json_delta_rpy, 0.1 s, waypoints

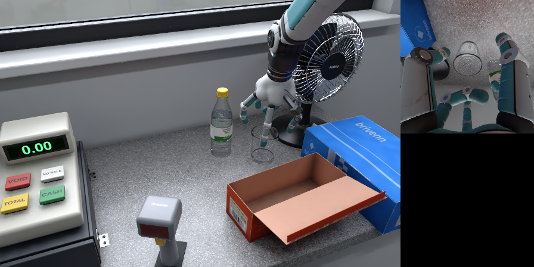R 429 -618 144, 12 -20 -97, 98 -16 15, 111, tips 0 -63 147, 85 -28 147, 37 51 147, -37 51 147, 20 7 93. Camera 271 171 612, 35 -76 -55, -91 -42 -1

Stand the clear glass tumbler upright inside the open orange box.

{"arm": {"position": {"x": -1.7, "y": -6.3, "z": -3.9}, "rotation": {"roll": -0.3, "pitch": -0.1, "yaw": 0.0}, "thumb": {"thumb_x": 0.0, "thumb_y": 0.0, "thumb_z": 0.5}, "middle": {"middle_x": 0.3, "middle_y": 0.6, "middle_z": 0.4}, "ring": {"ring_x": -0.8, "ring_y": 0.7, "ring_z": 0.5}, "little": {"little_x": 0.4, "little_y": 0.1, "little_z": 0.9}}}
